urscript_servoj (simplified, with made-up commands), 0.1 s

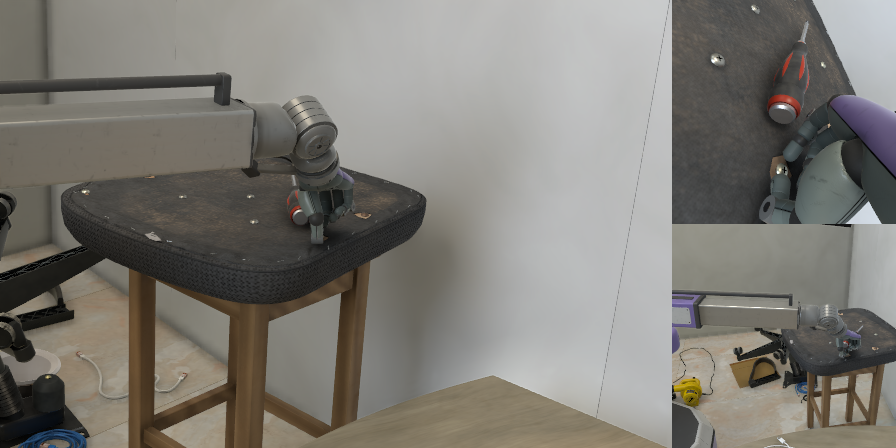R joints -50 88 317 26 -59 -63, 557 729 198, 18 4 -98, -21 98 0, 2, tips 18 33 104, 18 63 105, 6 36 87, -8 31 79, -18 32 70. Torso joints 431. Camera 964 -712 783, -24 90 -35, 96 28 7
servoj([-0.8802, 1.5320, 0.317, 0.4593, -1.0217, -1.1034])
rq_move(249)
set_thumb([0.018, 0.033, 0.104])
set_index([0.018, 0.063, 0.105])
set_middle([0.006, 0.036, 0.087])
set_ring([-0.008, 0.031, 0.079])
set_little([-0.018, 0.032, 0.070])
set_torso([0.431])

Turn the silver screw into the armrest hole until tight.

servoj([-0.8799, 1.5315, 0.317, 0.4598, -1.0222, -1.1011])
rq_move(255)
set_thumb([0.018, 0.037, 0.104])
set_index([0.019, 0.059, 0.104])
set_middle([0.006, 0.036, 0.086])
set_ring([-0.008, 0.031, 0.078])
set_little([-0.018, 0.032, 0.071])
